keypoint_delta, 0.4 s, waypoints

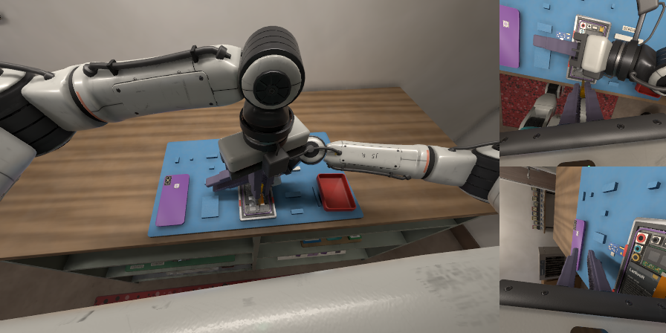R -94 438 255, -90 43 -8, 43 90 4, 20. L 22 359 195, 0 100 1, 90 0 43, 10. Base. Head -8 54. Camera 494, 0 81 58, 100 0 0

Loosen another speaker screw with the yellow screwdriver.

R500500500500500500500500500 L500501499484500503518500493 B500500500 E500500
